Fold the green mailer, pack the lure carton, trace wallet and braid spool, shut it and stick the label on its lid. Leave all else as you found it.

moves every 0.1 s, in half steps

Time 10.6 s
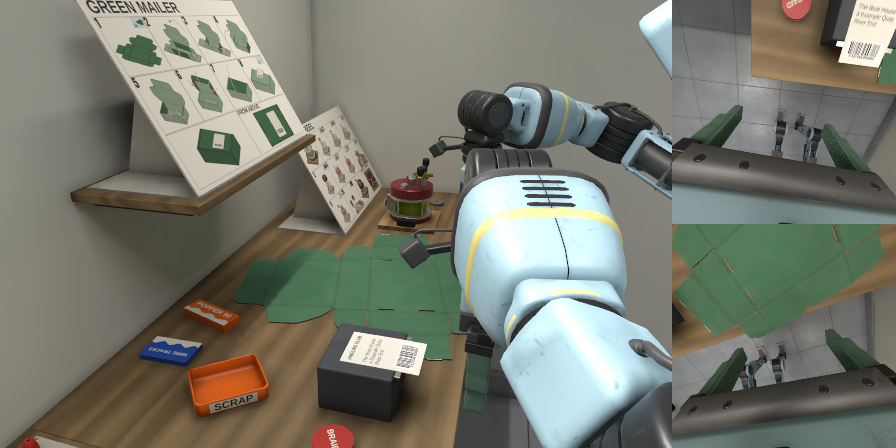C522 R565595475500600500540500591110e636554500 L541593367500600500540500592110e542553292

hold
R500498500 L500498500
R500490500e498506501 L500490500e495506503
R501480498e495506503 L502480501e494508506
R501474498e496498501 L500474500e494500505
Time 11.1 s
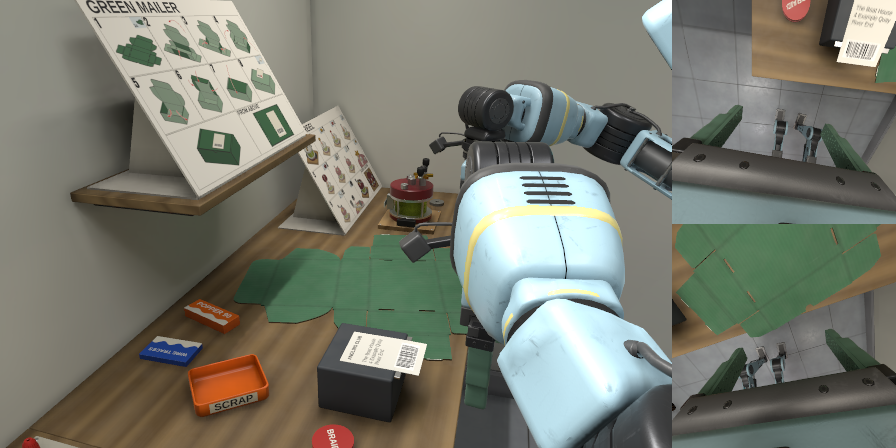C522 R565592475500600500540500591110e635555500 L541590367500600500540500592110e541554293

R500466500e496488499 L500466500e498488506
R500458500e495482496 L500458500e498484506
R502454501e495478496 L500452500e500480506
R500448500e495474494 L500450500e502474507
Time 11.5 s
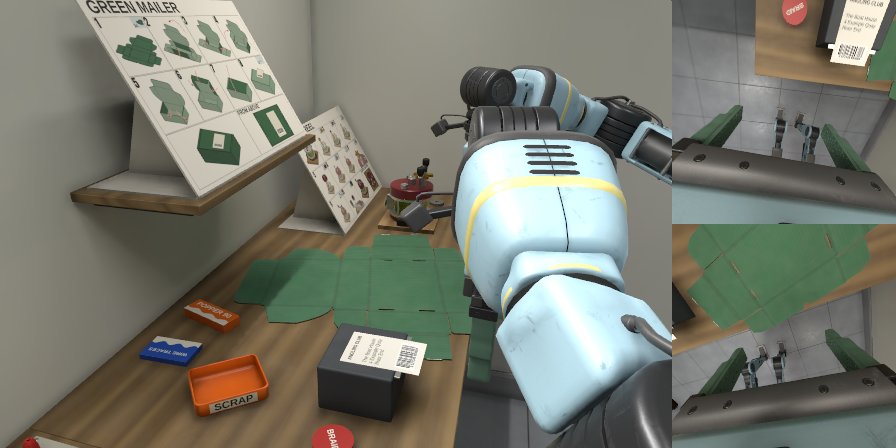C522 R565585475500600500541500591110e634551499 L541583367500600500539500592110e541550294

R500456500e495474494 L500458500e503474505
R500466500e499476498 L500466500499500502500e501476502
R498464499e499472496 L500460500e502472501
R498458499501500502500e499468496 L500458500e503468503
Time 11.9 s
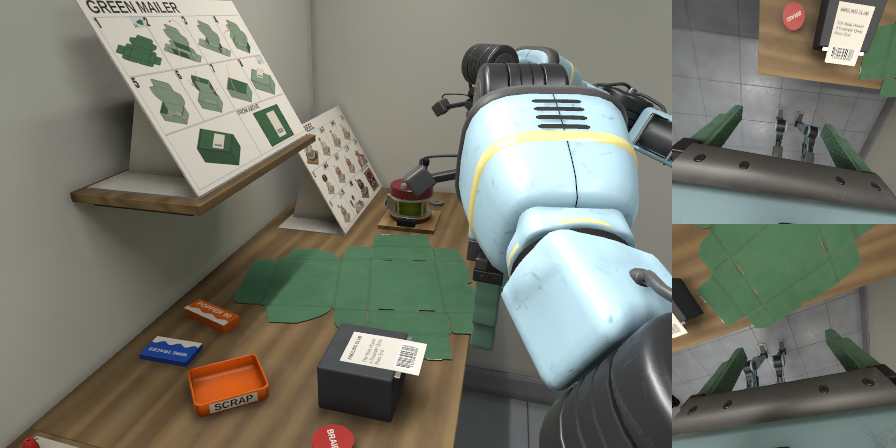C522 R565574475500600500540500591110e633545498 L541572367499600500539501592110e541544295

R500460500e499470496 L500462500e503470503
R502466501500500500500e499474496 L500466500e501474502
R500462500e497472495 L500462500e502470501
R498456499e497466495 L500456500e504466501
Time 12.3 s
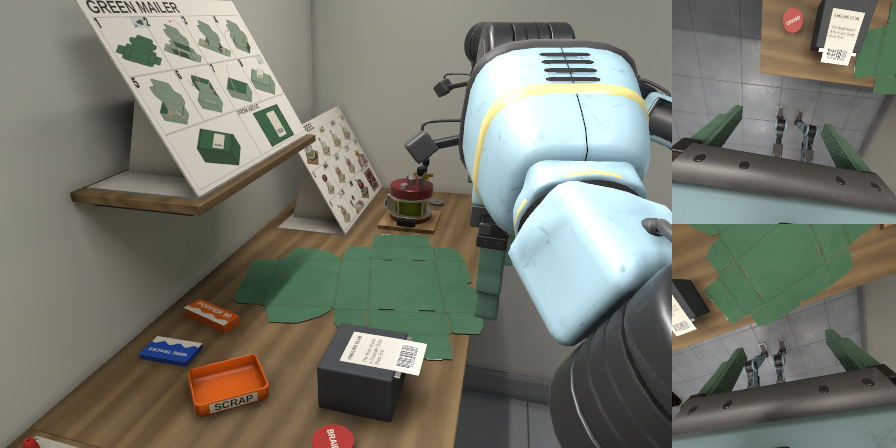C522 R565566475500600500541500591110e633539497 L541564367499600500540501592110e542538296

R500454500e498462493 L500454500e503464503
R500456500e497466495 L500458500e503466503
R500456500e497466495 L500456500e504464501
R500452500e500462494 L500452500502500501500e506460502
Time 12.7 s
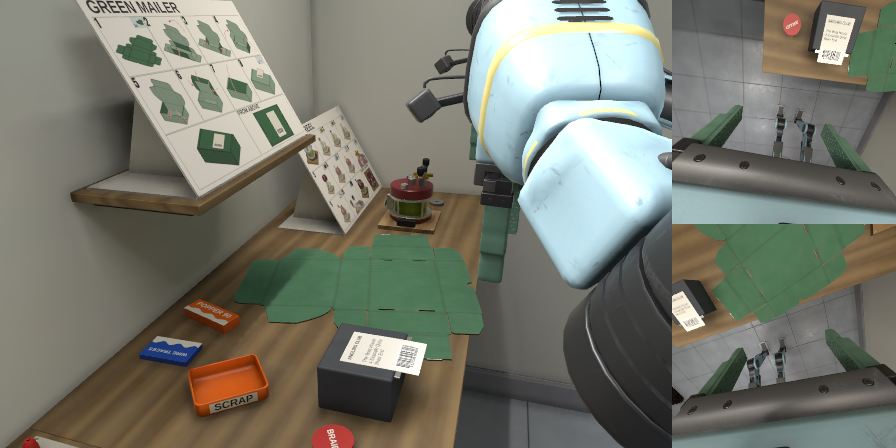C522 R565556475500600500541500591110e632531496 L541554367499600500540501592110e543530297

R500462500e501468496 L500462500e504466499
R501462498e502466494 L502462501e504464499
R500456500e502460494 L499456502e506458502
R500448500e500456492 L500450500e507454504
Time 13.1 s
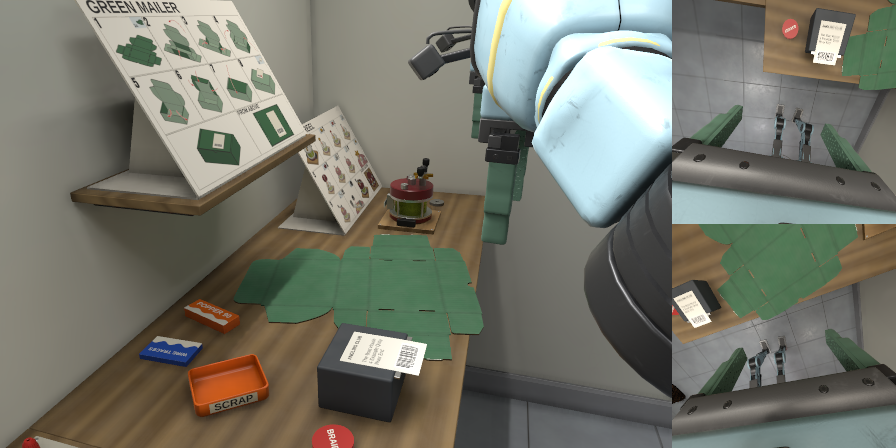C522 R565548475500600500540500591110e632523494 L541546367499600500540500592110e544522297

R500460500499500502500e502464492 L501460498e508464500
R501460498e502464492 L502460499e508462500
R500456500e503460490 L502456501e510458501
R502458501502500501500e502460488 L500458500e511458499
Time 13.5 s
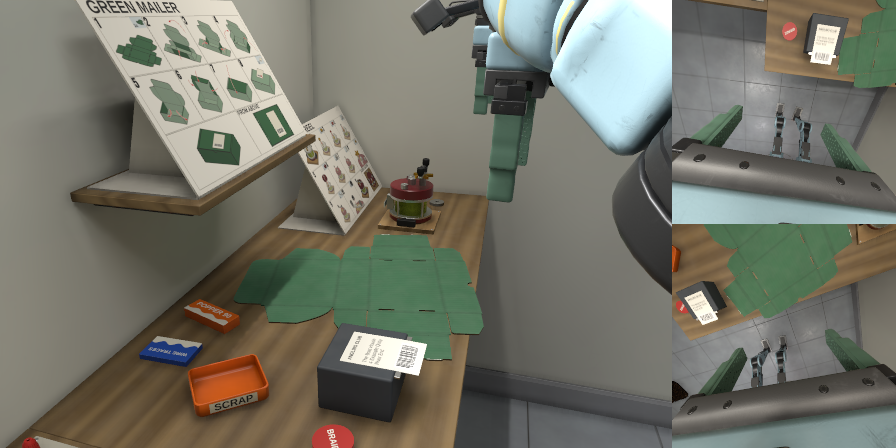C522 R565538475499600500540501591110e633515492 L542536367499600500540500592110e546513297

R502458501e504458487 L500458500e513458500
R501454498e505454485 L500454500501500502500e517452499
R501456498e503456482 L500456500e519454500
R500460500e504460480 L500460500500500500500e521456500
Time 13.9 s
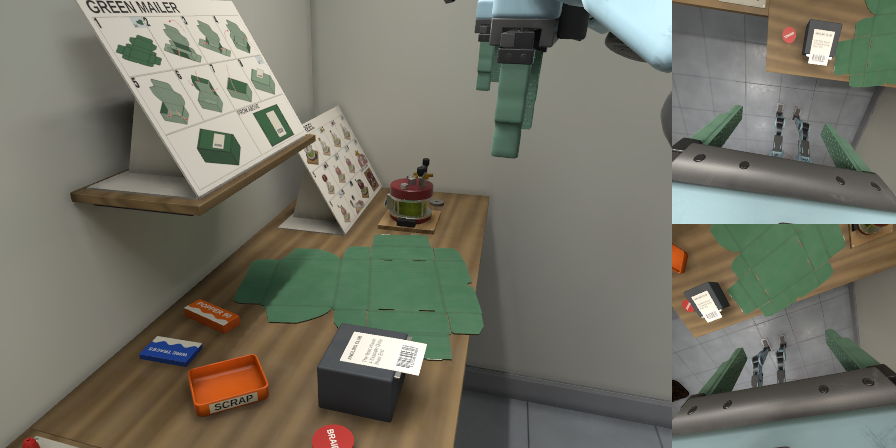C522 R565527475498600501541500591110e634505489 L542526367498600501539500592110e549503297

R500462500e505460476 L500462500e523456501
R499470502e506462473 L499470502e525458499
R498480499499500498500e505468470 L499480502e527464500
R498492501e501484475 L498490501499500498500e520480502
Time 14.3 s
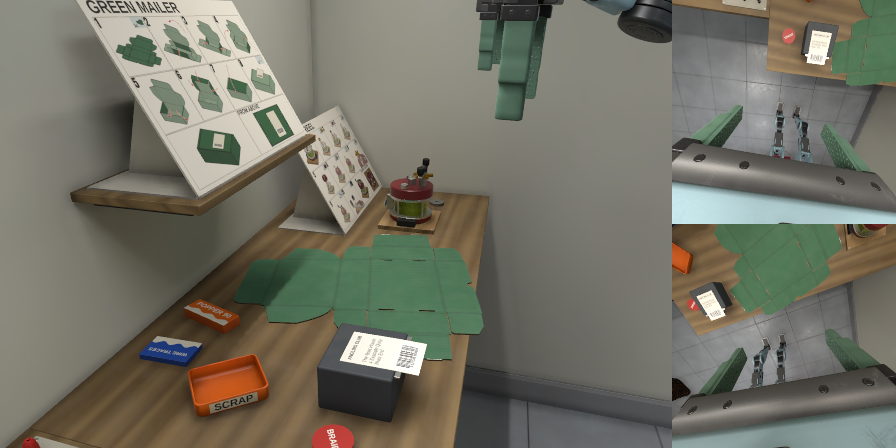C522 R565520475499600500541500591110e635497483 L542519367498600500540500592110e555494297

R496504501e496500484 L496500501e509498505
R498508501501500498500 L496506501499500498500
R498498501500500500500
hold
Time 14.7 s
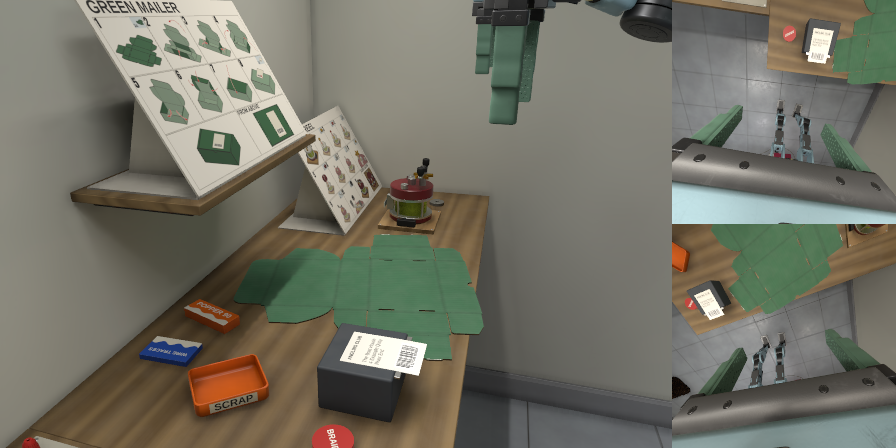C522 R565522476501600500541500591110e634498481 L541520367501600499540500592110e556495298

R502492499
hold
hold
L500498500 B501497501
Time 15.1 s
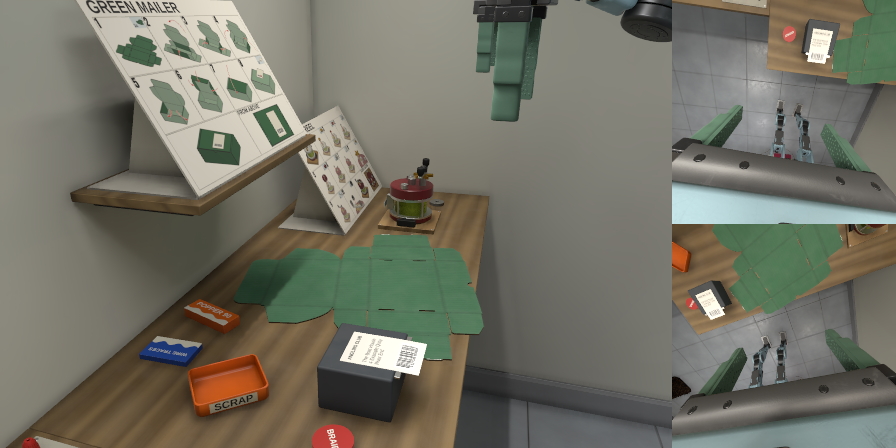C522 R565522475500600500541500591110e634498481 L541520367500600500540500592110e556494298

B503493501
B505489502
B506486502
B507482503
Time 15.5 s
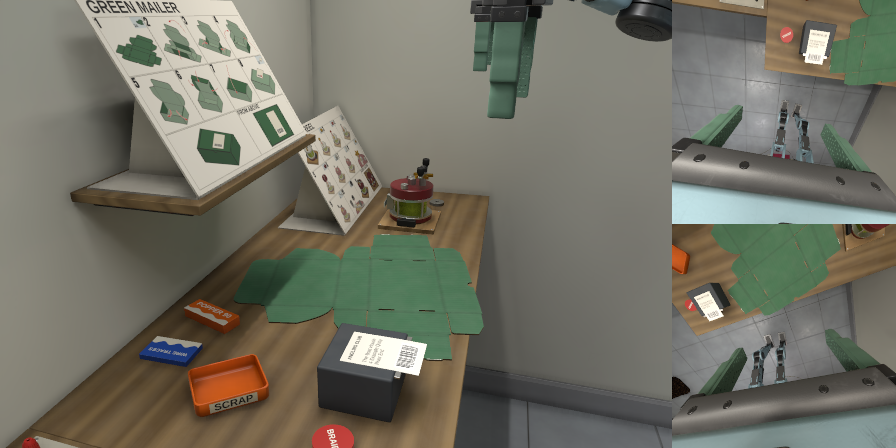C522 R564522479500600500540500592110e634497486 L541520371500600500539500592110e556494302

B509478504
B510475505
B511473505
B512471505
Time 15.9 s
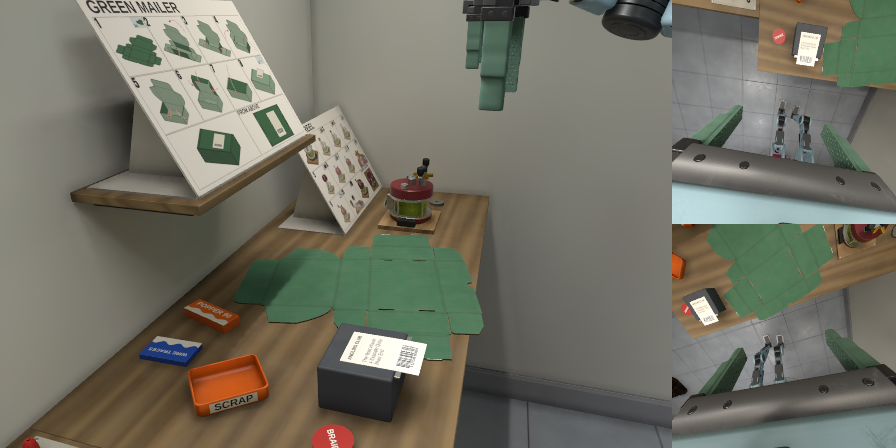C522 R563521489500600500539500592110e633497496 L541520380500600500538500593110e557494312

B514468505
B514466506
B515464506
B516463506
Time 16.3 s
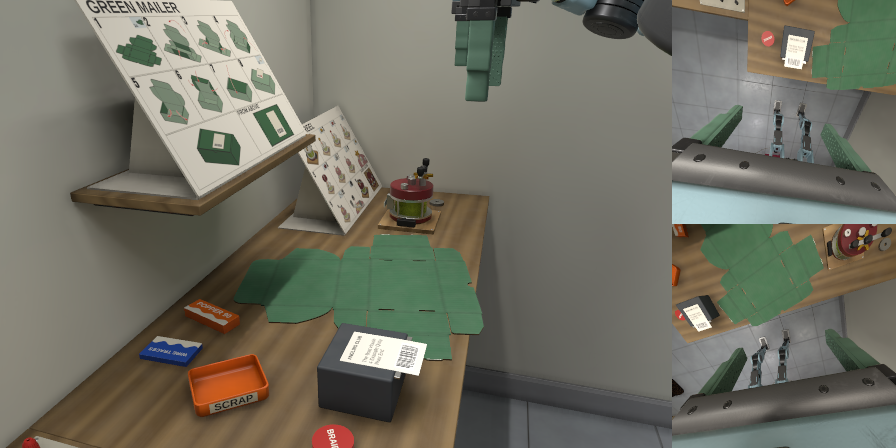C522 R561521503500600500537500593110e630497512 L541520394500600500536500593110e558494325

B516462507
B516461507
B516461507
B516461507
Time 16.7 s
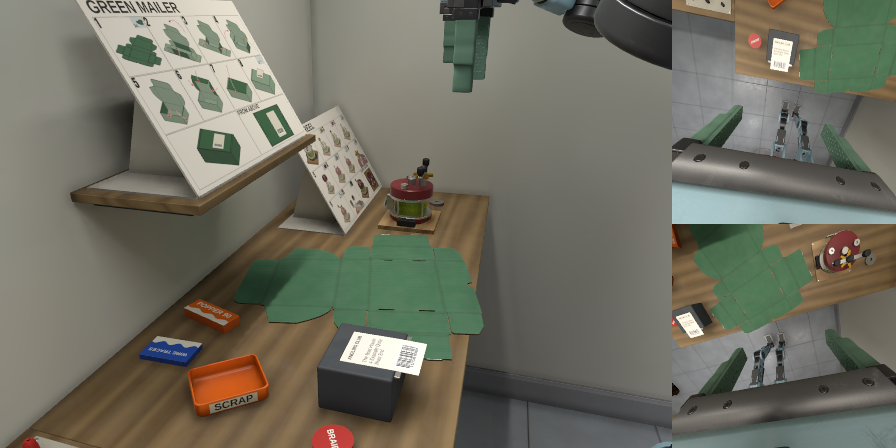C522 R558521519500600500535500593110e628497529 L541520409500600500534500594110e559494341

B516461507
B516462506
B516464506
B515465506
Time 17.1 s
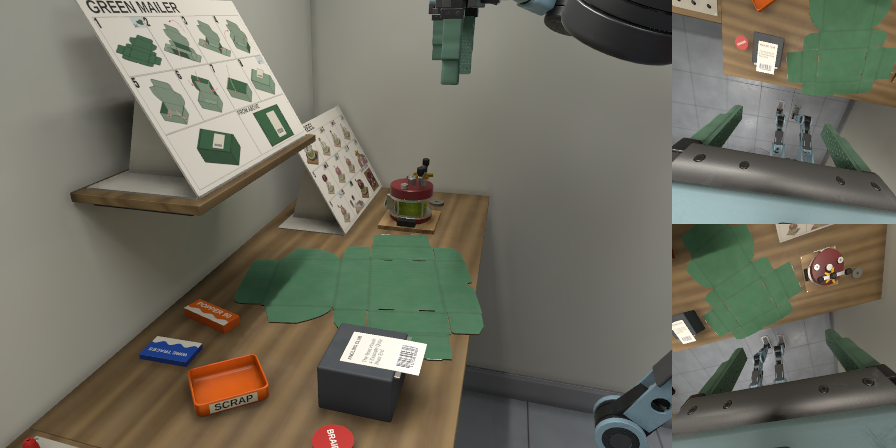C522 R555521535500600500534500594110e624497546 L540519425500600500533500595110e560494357

B514467506
B512469506
B511472505
B510475504
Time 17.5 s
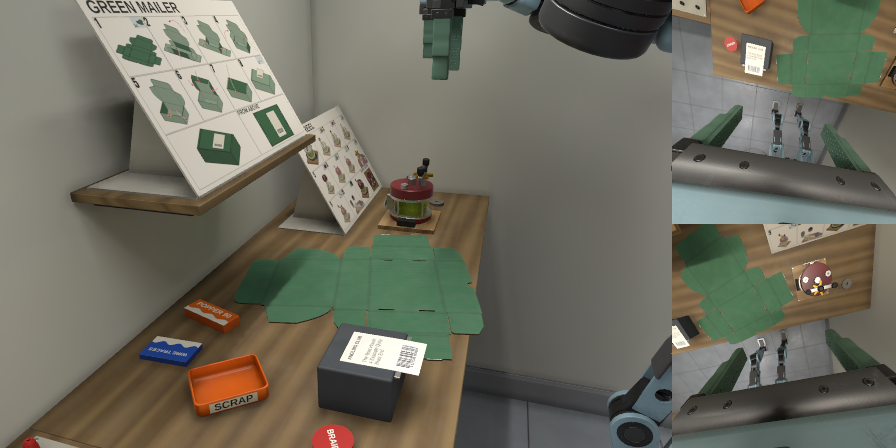C522 R553521546500600500532500595110e622497560 L539520436500600500531500595110e560494370

B510478504
B508481504
B507484503
B505488502
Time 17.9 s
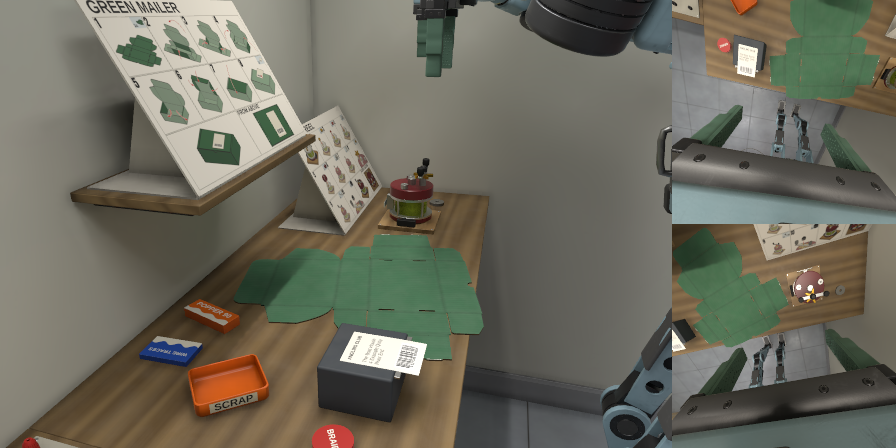C522 R551522555500600500531500595110e619497568 L538520445500600500530500595110e560494378

B503492501
B502495501
hold
hold
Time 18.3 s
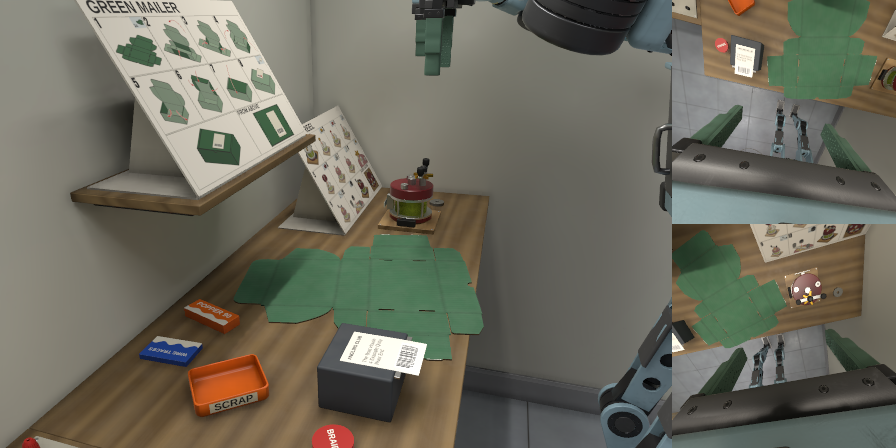C522 R550521558500600500531500595110e619497571 L538519447500600500530500595110e560494380

hold
hold
hold
hold
hold
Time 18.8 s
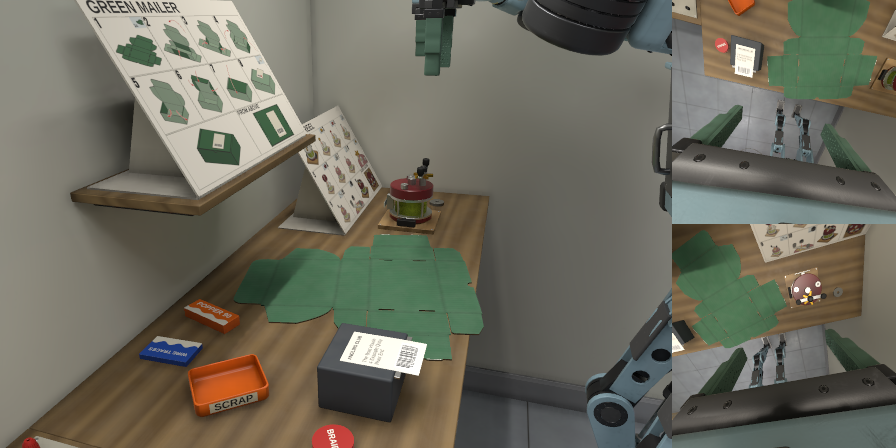C522 R550521558500600500531500595110e619497571 L538519447500600500530500595110e560494380

hold
L503502505502498499500
L505506510505496497500
L510510516508494494500
L513512521509492492500e501502498
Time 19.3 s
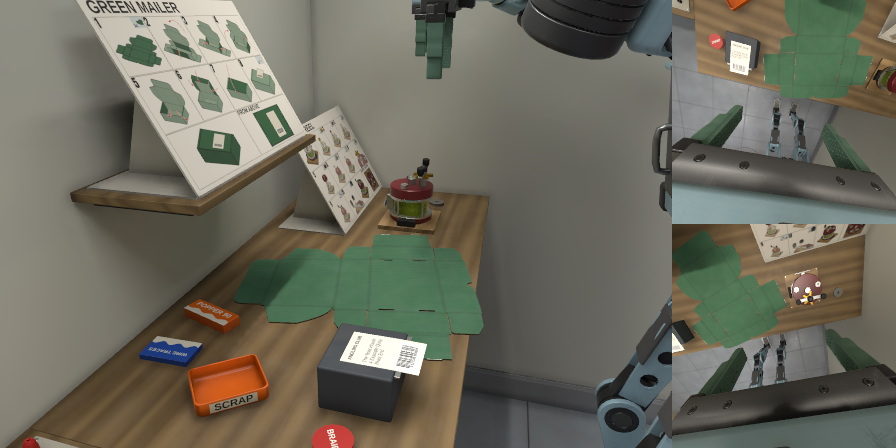C522 R550521558500600500531500595110e619497571 L539521449502600503527496596110e560495380

L517514528511490491500e501502498
L519516533514488488500e499506498
L524520537517484484500e499512498
L528520540519480481500e499512496
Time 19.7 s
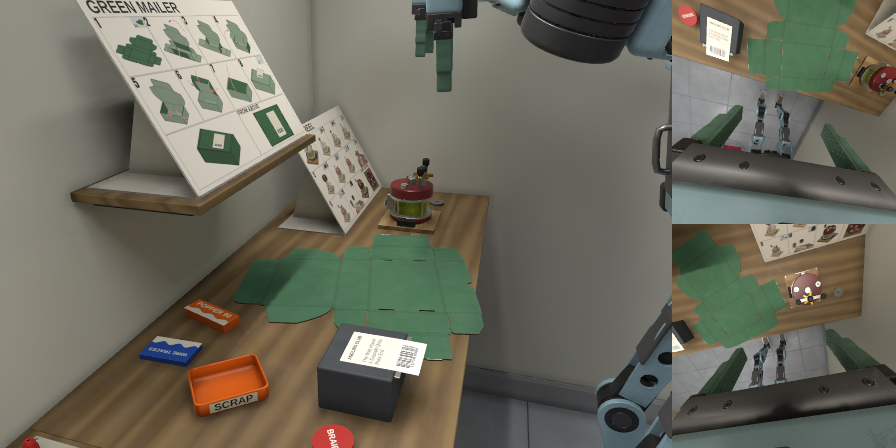C522 R550522557500600500531500595110e619498571 L542524455509599512519487597110e560497380

L532514545519478479500e501510496
L537516549520476475500e499516498
L540512554522472469500e499516496
L542512555522468463500e499518496
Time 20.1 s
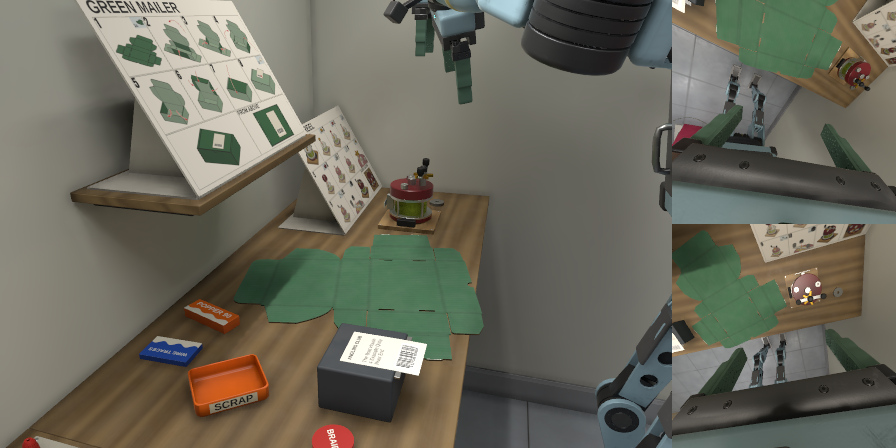C522 R550521558500600500531500595110e619497571 L551528467524592531495469595110e560499379

L543506557521466460500e499518496
L545500558520462456500e499520496
L543496559518460449500e499522496
L539488558516458442500e500522494
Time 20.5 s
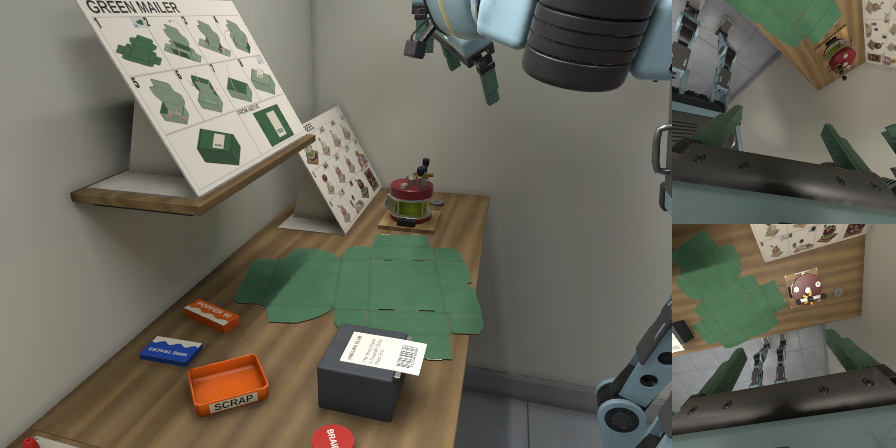C522 R550521557500600500531500595110e619497571 L560528479539575553458464583110e560503378

L532486558513454437500e500524494
L525482556512452433500e500524492
L517478553510452428500e502524492
L508478550505450422500e502526492
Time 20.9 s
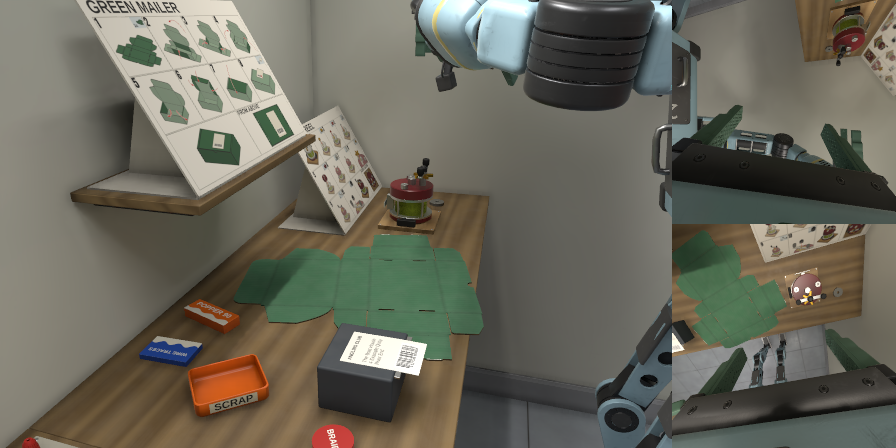C522 R550521558500600500531500595110e619497571 L565525490547551572424483562110e560508377

L496478547502450417500e502526492
L483486543500450412500e502528492
L470490537498448410500e505526491
L459500531498448405500e505526491
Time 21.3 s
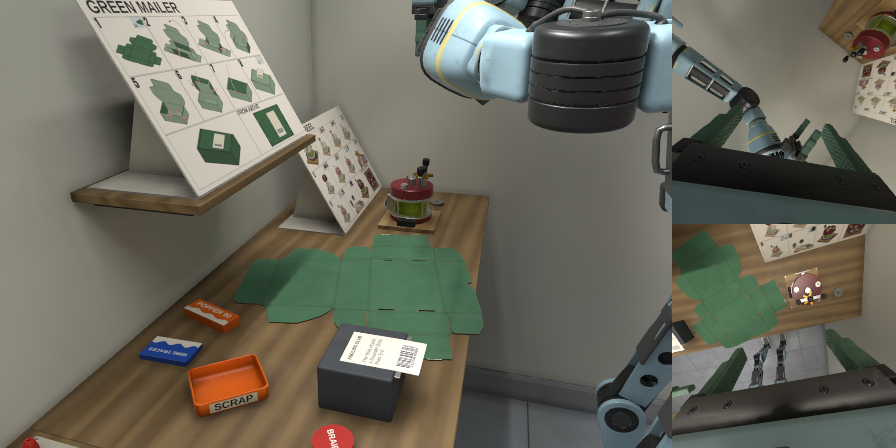C522 R550521558500600500531500595110e619497571 L563521500539522589412537530110e560514376

L448508526496448403500
L441520522496450403500
L442518518498450403500
L444524512498452403500
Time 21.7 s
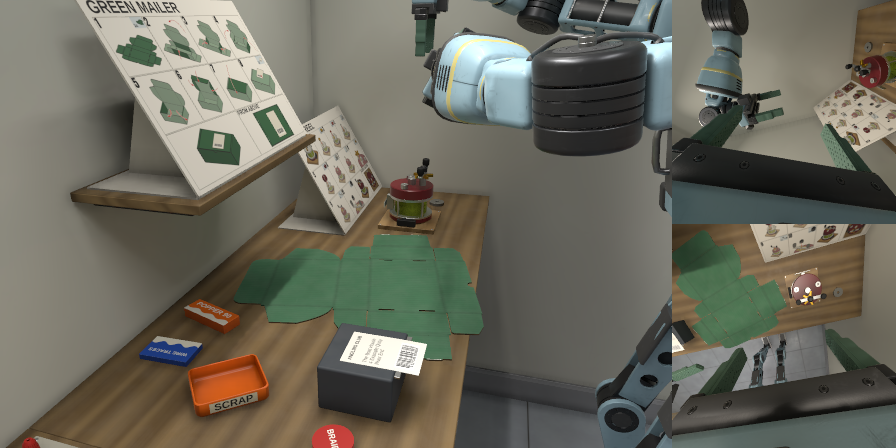C522 R550521557500600500531500595110e619497571 L551524506507504600462592499110e561519375

L444532506500452404500
L446544498502452406500e503522503
L449554491503452407500e503518503
L453562482505450409500e503516503
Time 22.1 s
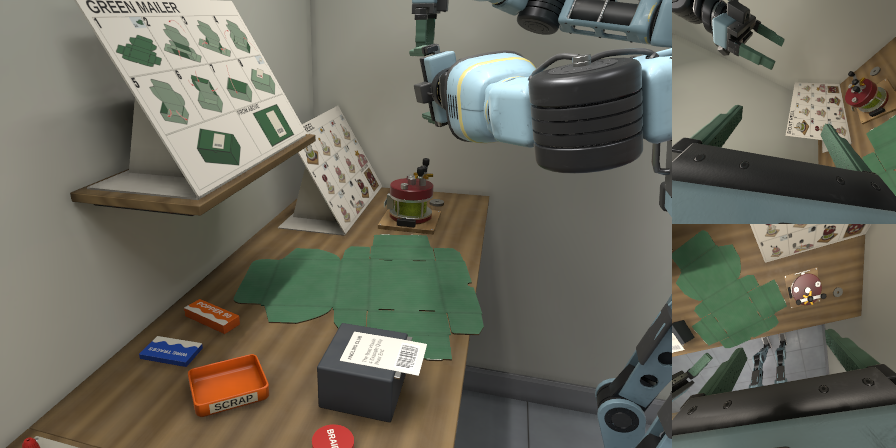C522 R550521558500600500531500595110e619497571 L539533505475508597532595500110e562523376

L461572476504448411500e503518503
L470578470504448418500e503518505
L476582463505448422500e503516505
L484584455506446426500e503516503
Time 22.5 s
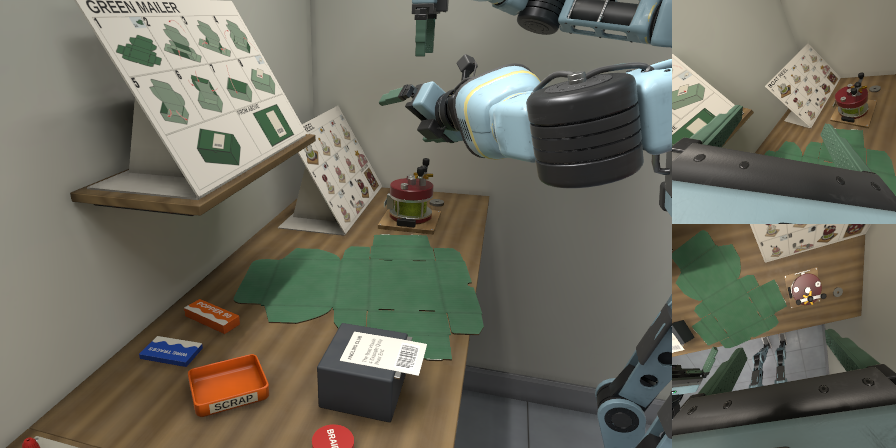C522 R550521558500600500531500595110e619497571 L532549499451528583577558526110e562527377

L492584451504446432500e503516503
L501582448502446438500e503514505
L509580444501446444500e503512505
L514574441499448449500e503512503
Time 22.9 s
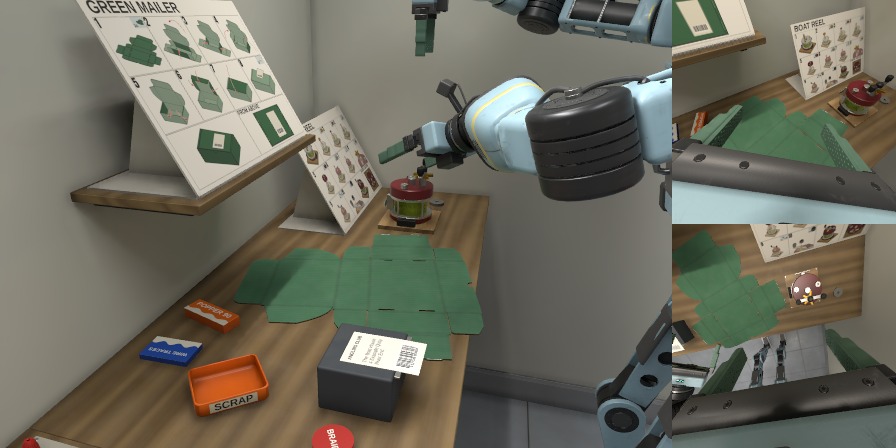C522 R550521557500600500531500595110e619497571 L532567488440552561578519560110e563530377

L519568443497450455500e503512503
L524562442496452459500e503512505
L526556443496454465500e503512503
L527550446494456471500e503512503
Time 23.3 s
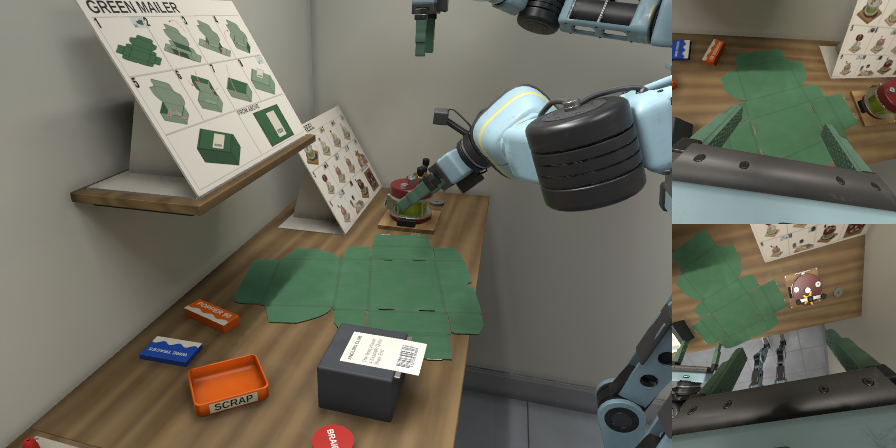C522 R550521558500600500531500595110e619497571 L537581475441571538554499584110e564533378

L528542448493458475500e503510505
L527536452494462479500e503508503
L526530456493468483500e501506502
L524524461494472486500e501506502
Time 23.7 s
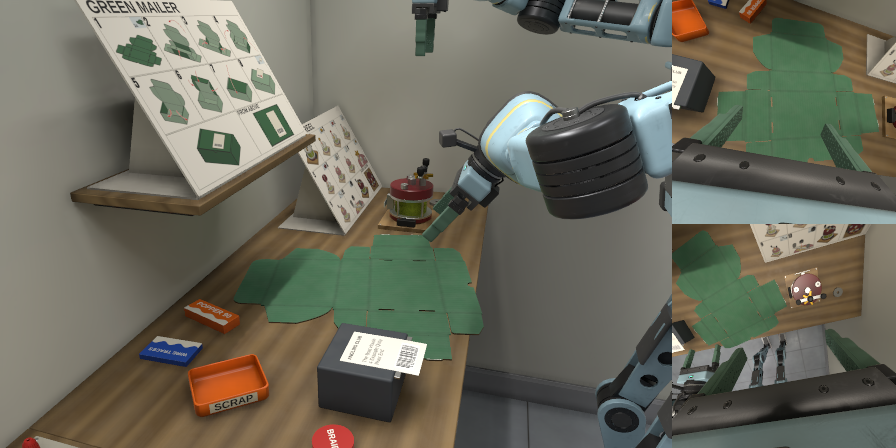C522 R550521558500600500531500595110e619497571 L543588465445581519528497596110e565535378

L523520465493474488500e501506502
L520514470495478490500e501506502
L514512475495484494500e502504501
L510510480495488494500
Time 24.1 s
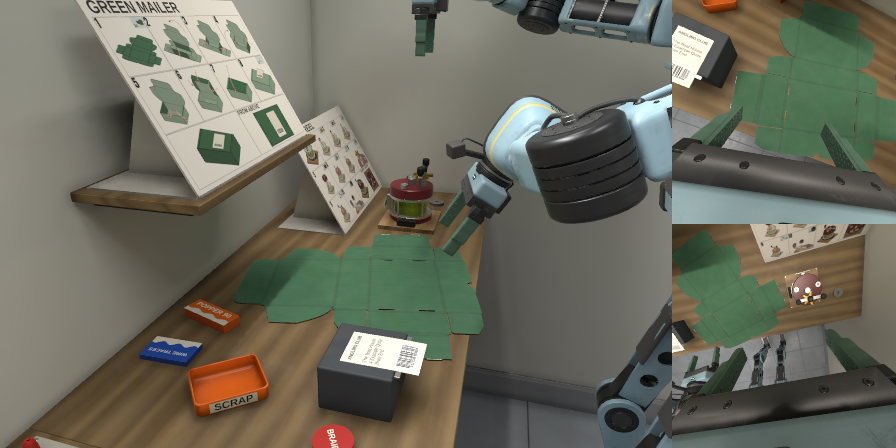C522 R550521557500600500531500595110e619497571 L548592458449586507512499599110e565536378

L506504487497492497500
L504502495499494498500
hold
L500500500500500500500
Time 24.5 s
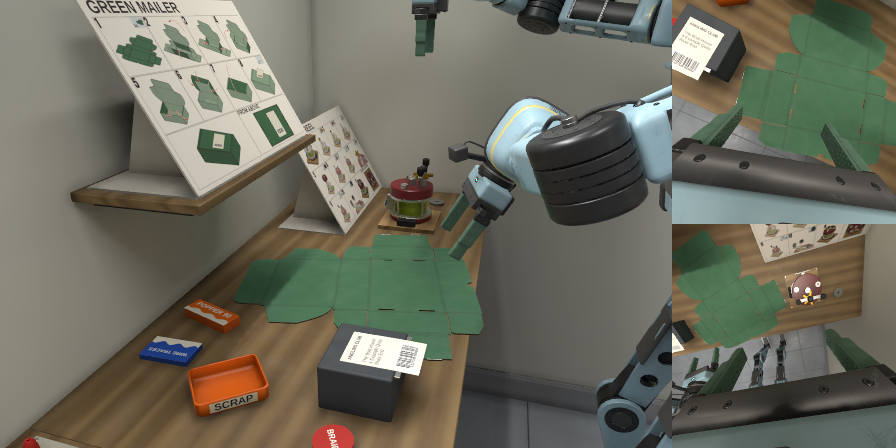C522 R550521558500600500531500595110e619497571 L549593456450587504507500600110e565537379

hold
hold
R501522490500498506479e514504515
R502546480503494511466e529508530
R506564473504492516500e535510536
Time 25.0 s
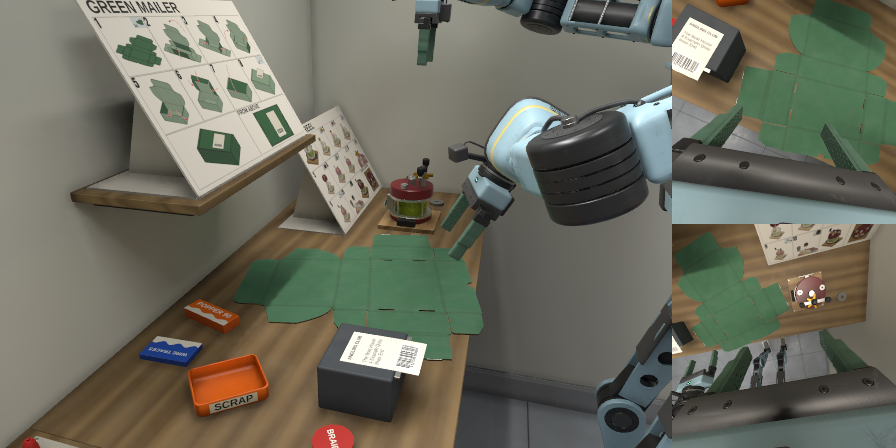C522 R551528555495600501528500596087e622498574 L549593456450587504507500600110e565536379

R505570470503492518468e534520533
R506574468502492520500e531532528
R504582466503492518489
R504578466503492518500
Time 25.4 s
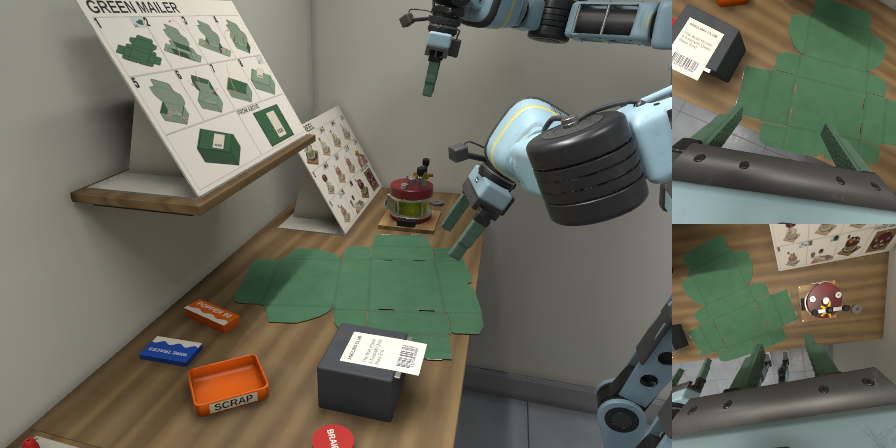C522 R552544548481598503522501598055e628504580 L549593456450587504507500600110e565537378

R504578468503492518484
R505580470503492518500
R504582472503492518487
R504584472503492518500
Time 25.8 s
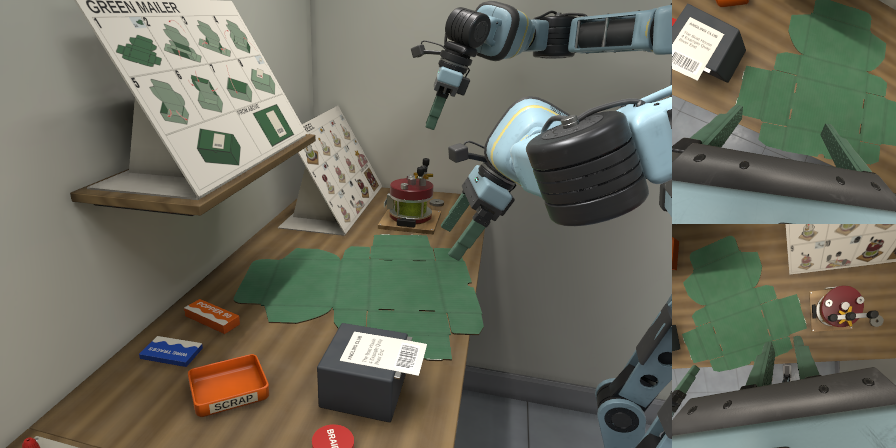C522 R553561541468595504516501599028e632514583 L549593456450587504507500600110e565537379

R504588472504492516489e513540504
R505588470504494516500e513540500
R504586472502494515491e511542497
R504580474502494515500
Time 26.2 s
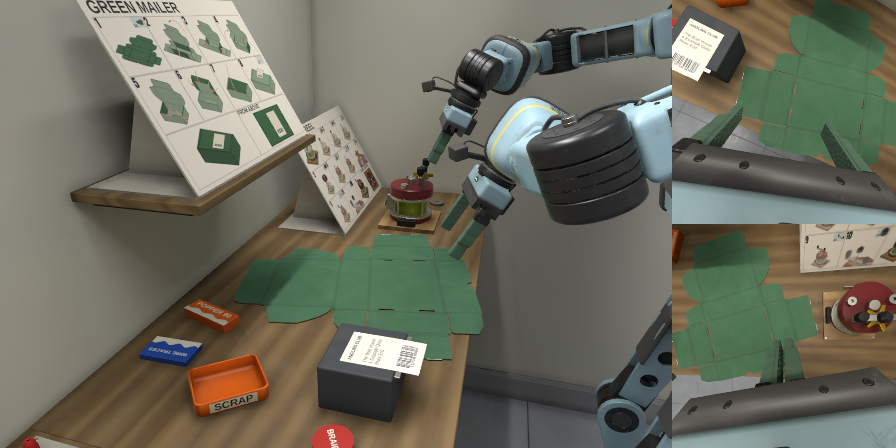C522 R554580535457590504511501599005e635523583 L549592456450587504507500600110e565536378

R503576478502494513495
R502560480503494511500
R503548484501496509500
R503528490
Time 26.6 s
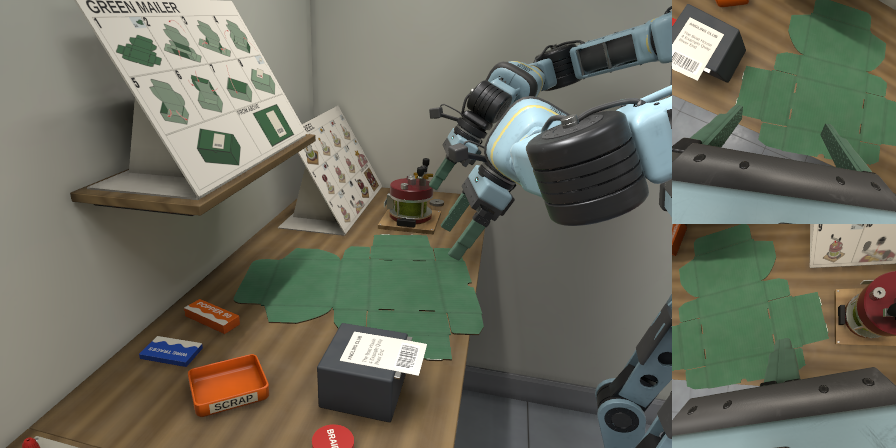C522 R555593531451587504508500600000e636531581 L549593456450587504507500600110e565536379

hold
hold
hold
R484524504 L485524500500500500467
R467548505 L469548499500500500460
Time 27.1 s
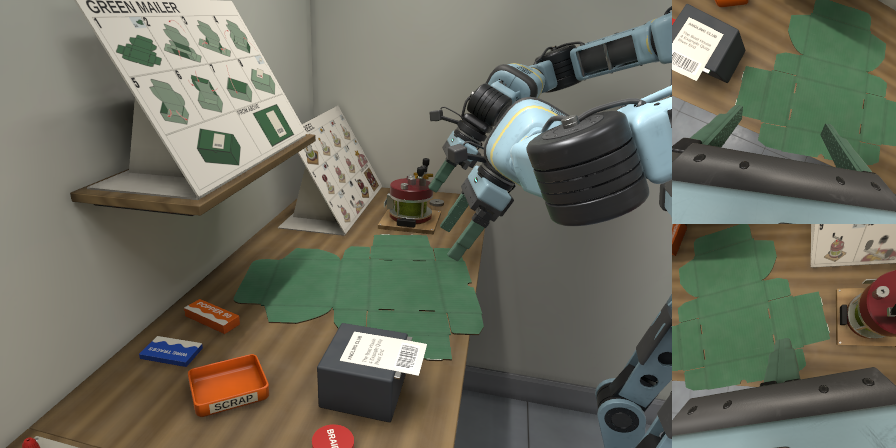C522 R554593531450587504508500600000e636533580 L549593456450587504507500600110e565537378

R457566504 L454566499500500500460
R451570504e471526466 L448570501500500500460e506518506
R448576505e466528460 L446578498500500500460e507518511
R446578504e466532454 L446578498502500501460e508522515
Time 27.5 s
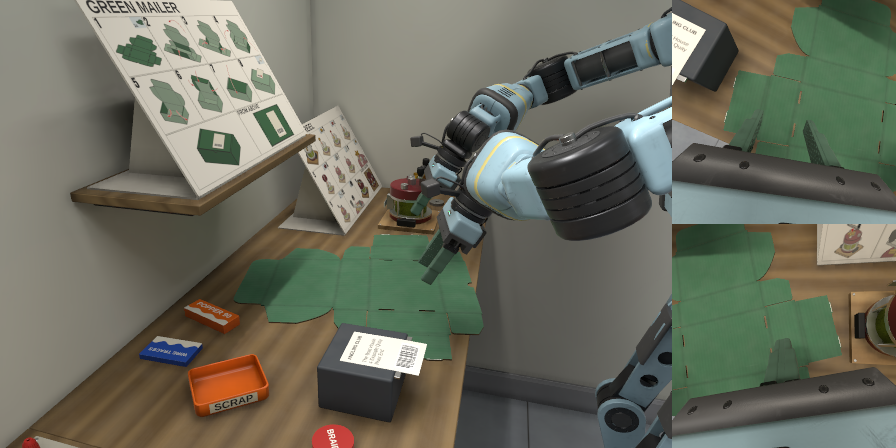C522 R545607532451587504508500600000e630539573 L539607456450587503507500600057e567541380

R450578506e469534451 L450578499502500501461e509526517
R455572505501500502500e471532451 L454572500499502502465
R465562504 L465562500
R474552503 L475552501500500500500
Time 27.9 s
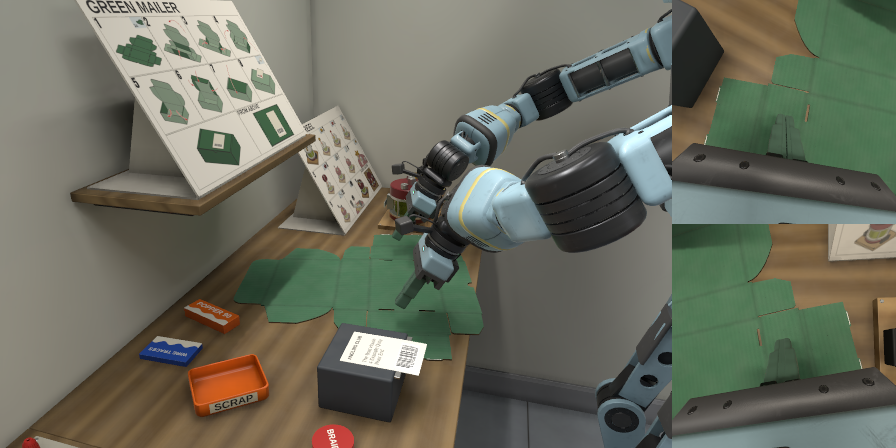C522 R534625533450587504508500600000e624546562 L528625455450587503508501600000e569547384

R483540501 L485540502
R492532500 L491532501
R496524501 L496524501
R498518501 L498516501
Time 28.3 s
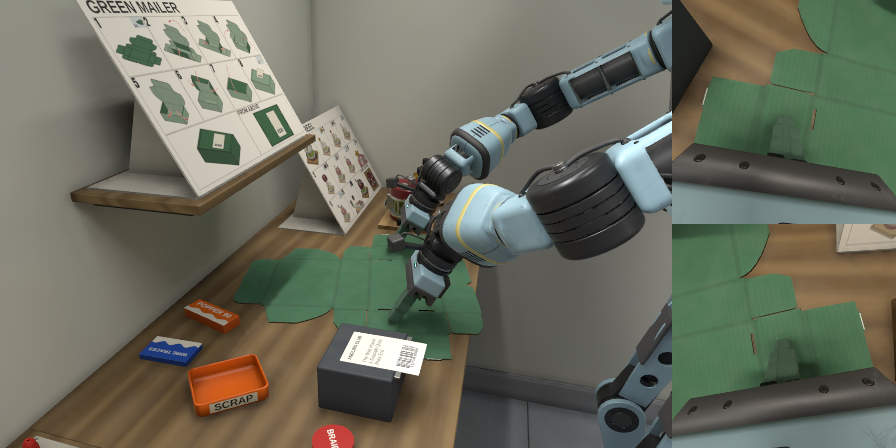C522 R531632533450587504508500600000e622549557 L525632456450586503508501600000e570550387

R504516499 L502516499
R513516498 L507516498501500498500
R528516496 L516516496
R546516493 L526516496
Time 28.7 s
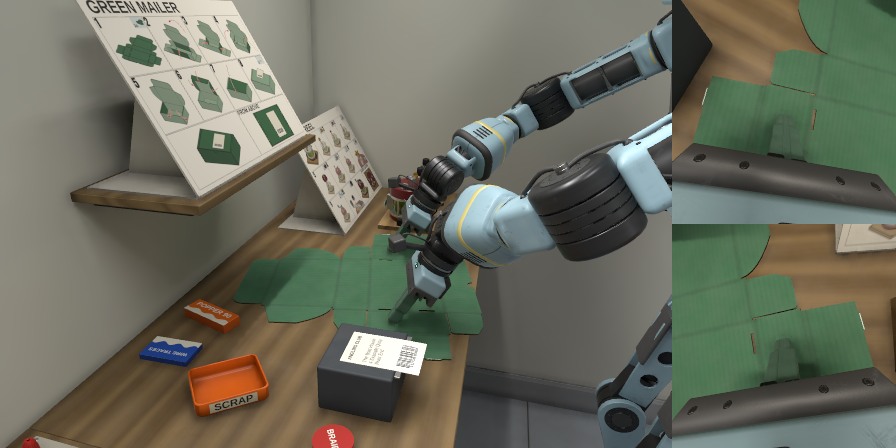C522 R532632533448586504508500600000e623550558 L525632456449586504507500600000e571550387

R559516491 L537516495
R568516489e532504533 L544516495e503506490
R572518489 L546516493e503504490
R575518487 L546516493
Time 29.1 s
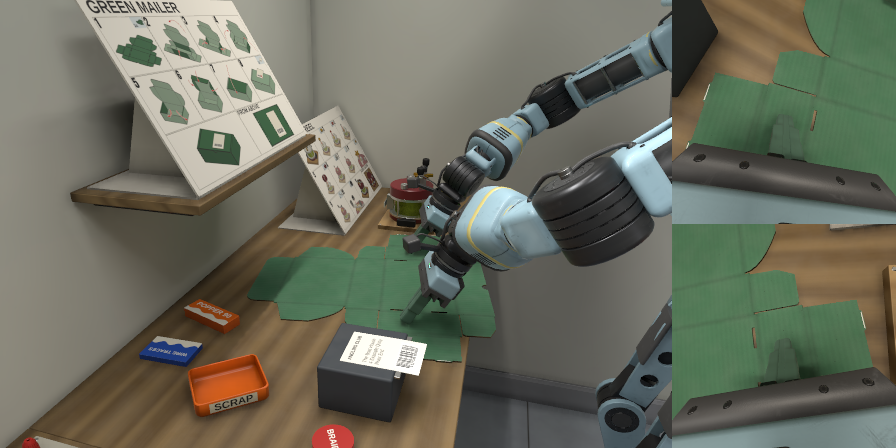C522 R544632532447585505508499600000e630550566 L532632455448585504507500600000e571551385

R577518488 L549516492
R577518488 L549516492
R572518489 L546518493
R566518491 L542518494
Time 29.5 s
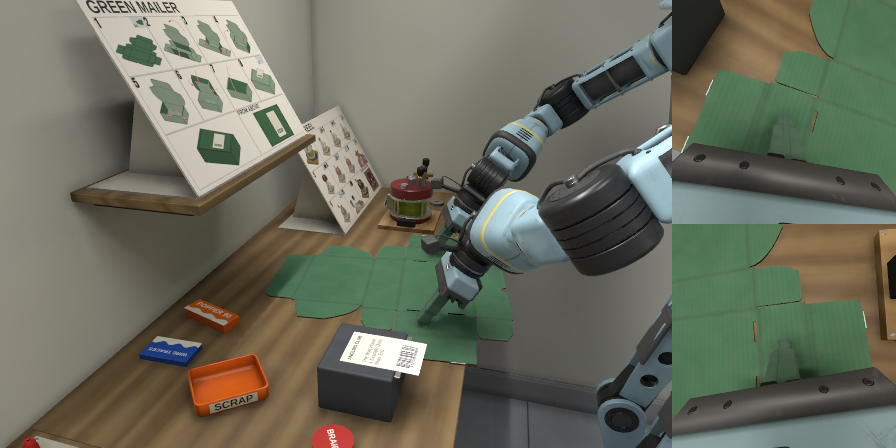C522 R557631529447585505508500600000e639552571 L539632454448585504508500600000e573553382

R559518491 L538518493
R546518493 L533516493
R533518495
hold
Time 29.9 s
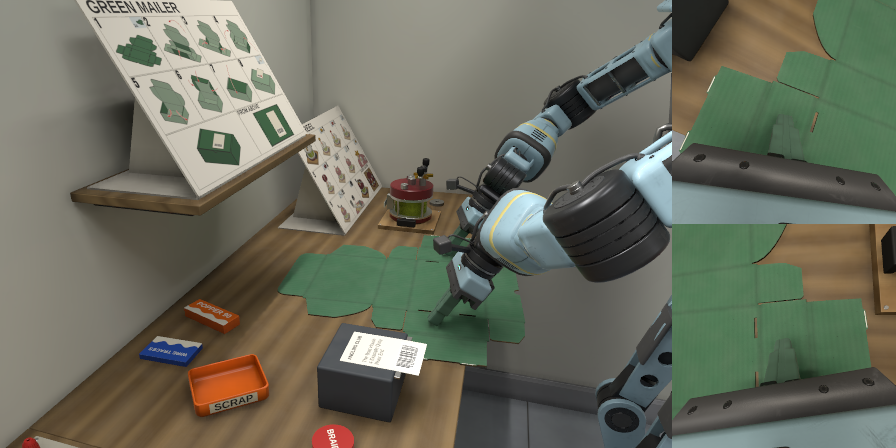C522 R564631528447585505508500600000e644553574 L543632454448585504508500600000e574554381

hold
R513518500
R515518498 L511516497
R528518496e503498503 L516516495
R543518490 L521516494
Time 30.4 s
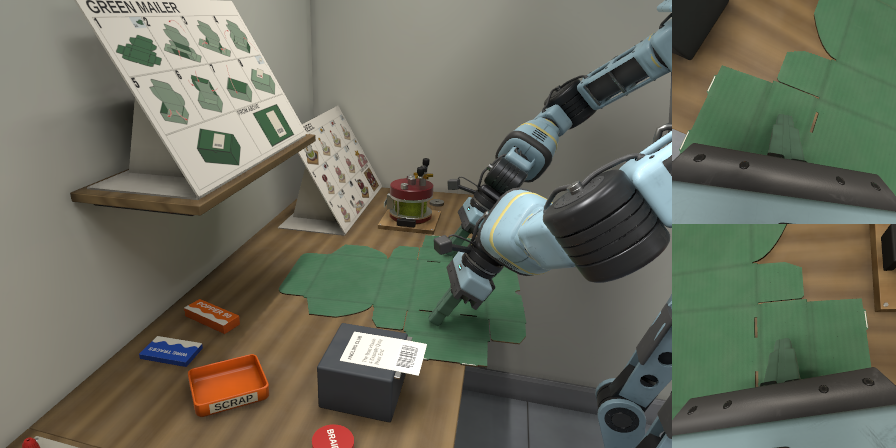C522 R565631528448585504508500600000e644553574 L544632453448585504508500600000e574554381

R554518487 L526516491
R559520485 L526516491
R557520486 L526516491
R550520488 L521516492e501502498
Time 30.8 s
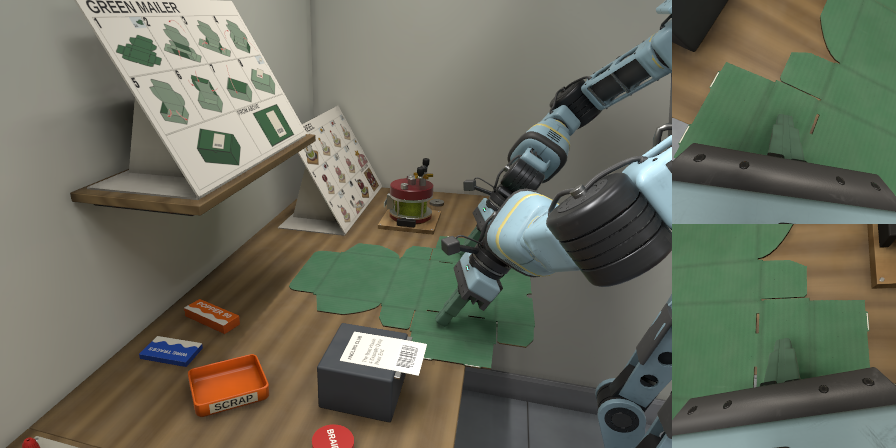C522 R574631526447585505508499600000e649554576 L547632453448585504508499600000e575554380

R534520492 L517516493
hold
hold
hold
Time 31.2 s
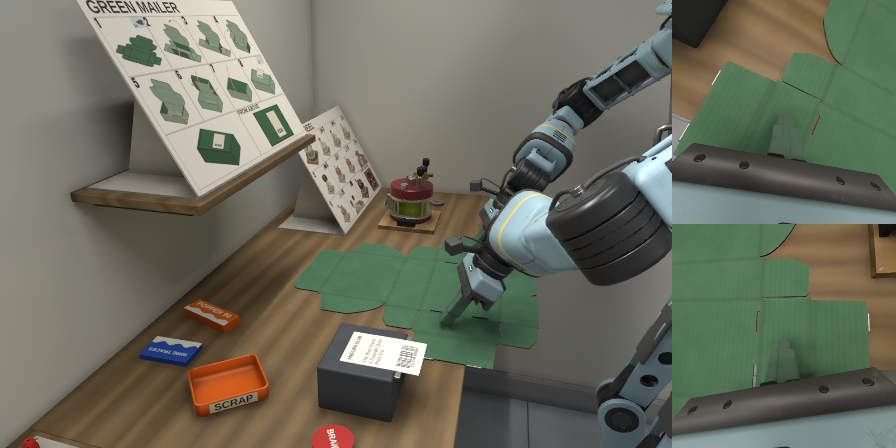C522 R576631525447585505508499600000e650554576 L548632453448585505508499600000e574554380

R530490492 L499492498
R544466486498498493510 L487470502497502495500
R541458483502494499509 L471466512499510498500
R539476476510488501514e505490504 L469484518501522498500
